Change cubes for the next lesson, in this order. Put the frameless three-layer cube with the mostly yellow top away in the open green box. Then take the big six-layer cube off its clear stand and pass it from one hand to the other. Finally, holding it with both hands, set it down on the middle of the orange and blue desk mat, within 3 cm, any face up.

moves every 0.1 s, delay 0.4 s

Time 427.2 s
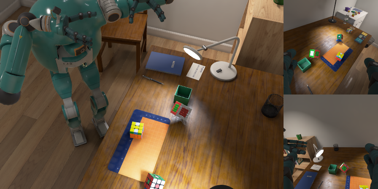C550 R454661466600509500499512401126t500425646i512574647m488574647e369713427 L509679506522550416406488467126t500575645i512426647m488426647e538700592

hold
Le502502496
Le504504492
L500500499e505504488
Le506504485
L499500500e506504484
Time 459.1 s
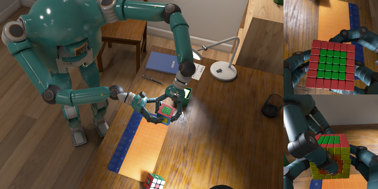C550 R526756432592522467466500406059t500460646i512537647m488537647e399748456 L531756432465584458409479534060t500538645i512460647m488461647e538686528

R477515482500500498500 L476514483500500498500
R479518483 L478516484499500498500
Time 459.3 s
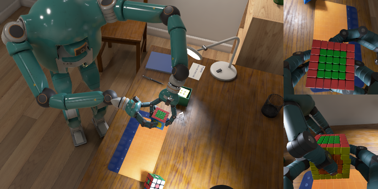C550 R518757426592520467466500406059t500460646i512537647m488537647e389751451 L523757426466584458408480535060t500538645i512460647m488461647e535686521

R481519484499500498500 L480517485
R484519487 L483518488499500499500
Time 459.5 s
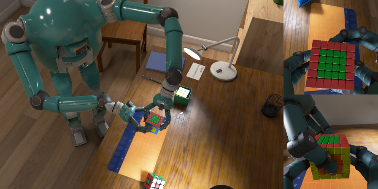C550 R513759423592519467466500406059t500460646i512537647m488537647e386752450 L518759423467584458408481535060t500538645i512460647m488461647e534685518

R488519490 L487518491
R493517494 L493516495
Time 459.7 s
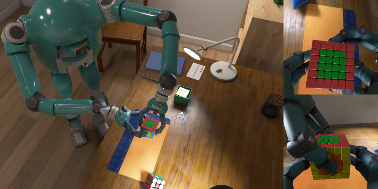C550 R507764418593518467466500406059t500460646i512537647m488537647e379755449 L512764418469585457408483535060t500538645i512460647m488461647e531687512

R498516497 L497515498500500500500
R500512499 L499511500
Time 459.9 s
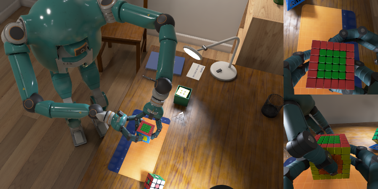C550 R504767416593516467466500406059t500460646i512537647m488537647e377756449 L509767416469585457408484535060t500538645i512460647m488461647e530688510

R501508499 L500507500
R501505500 L500504500
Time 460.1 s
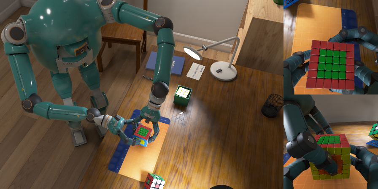C550 R501771414593516467466500406059t500460646i512537647m488537647e374759450 L506771414470585457407485535060t500538645i512460647m488461647e527692506

R501504500 L500503501
hold
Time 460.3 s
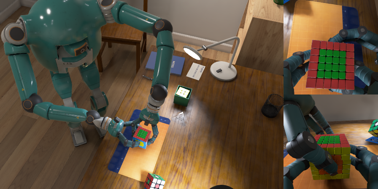C550 R501774414593516467466500406059t500460646i512537647m488537647e374760452 L506774413470585457407485535060t500538645i512460647m488461647e527693506

hold
R501502500t500508499i500494499m500494499 Lt500493499i500507499m500508499
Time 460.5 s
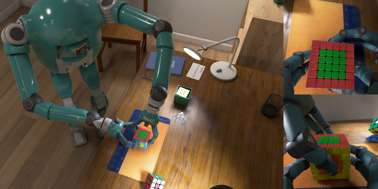C550 R501775413593516467466500406059t500460646i512537647m488537647e374760452 L506775413470585457407485535060t500538645i512460647m488461647e527694505

R500502500500500500500t500503500i500498500m500498500 Lt500498500i500502500m500503500
Rt500499500i500501500m500501500 L501500501t500501500i500499500m500499500
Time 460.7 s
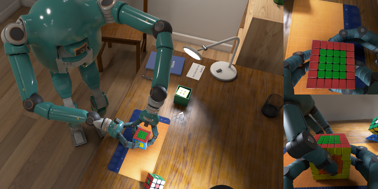C550 R501775413593516467466500406059t500460646i512537647m488537647e375760452 L506775413470585456407485535060t500538645i512460647m488461647e527694505

R500501500t500498500i500502500m500502500 Lt500502500i500497500m500498500
R497498502t500497500i500503500m500504500 L502495502t500503500i500496500m500496500
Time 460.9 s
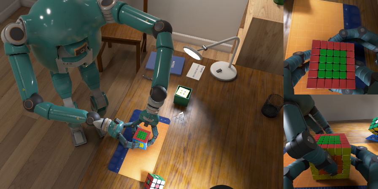C550 R501775413593516467466500406060t500460646i512537647m488537646e374760452 L506775413470585456407485535060t500538645i512461647m488461647e527694505

R491493503t500496500i500505500m500505500 L504490505t500503500i500495500m500496500
R484486505501500501500t500489500i500512500m500512500 L507481509t500513500i500489500m500489500
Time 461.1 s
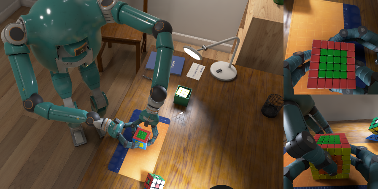C550 R501776413593515467466500406061t500459646i512537647m488537647e374761453 L506775414470585457407485535062t500540646i512460647m488460647e527694506

R479480506501500503500t500486500i500516500m500516500 L510475512i500492500m500491500e507480514
R477476504503500508500t500489500m500513500e474471471 L513470513t500508500m500494500e508479517
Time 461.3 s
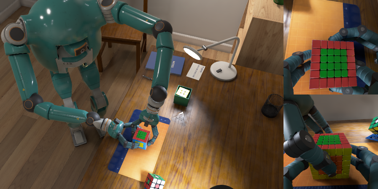C550 R500776413593516467466500406064t500458646i512538647m488538646e374761453 L506775414470585457407485535065t500541646i512459647m488459647e527694506

R476474501504500512500e477455462 L516468513
R477473498505500515500e483446461 L519468512
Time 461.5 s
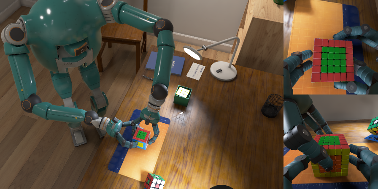C550 R497773415593517467466500406072t500454646i512543647m488543647e370760451 L508771416470585457407485535073t500545646i512454647m488455647e529691508

R479474497506500516500 L521467511t500499500
R482479497505499515500 L518472509
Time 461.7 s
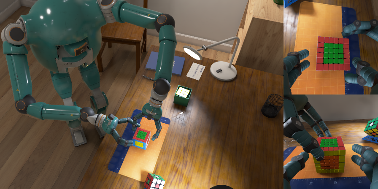C550 R493769416592519467466500406088t500446646i512551647m488552647e367759449 L509766418470585457407485535085t500552646i512450647m488450647e530689510

R487484498504499511500 L513479506
R493491499503500506500 L507490503
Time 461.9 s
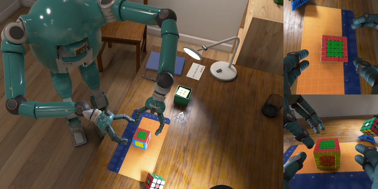C550 R487762415589532468466500406095t500443646i512555647m488556647e360744437 L514758421470585456407485535086t500553646i512449647m488449647e532683516

R498497500501500502500 L503496501
R500500500
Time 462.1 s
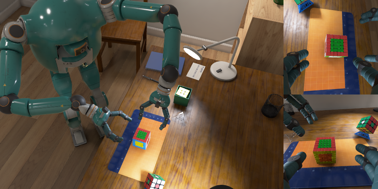C550 R482757415585543469466500406096t500443646i512556647m488556647e358733432 L518751424470585457407485535086t500552646i512449647m488449647e534681520

hold
hold
